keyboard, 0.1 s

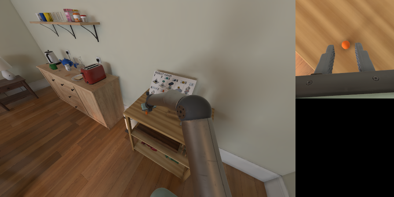R -7 610 609, -15 87 48, 95 0 30, 36. Base. Camera 1486, 0 63 78, 100 0 0

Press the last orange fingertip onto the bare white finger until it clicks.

-
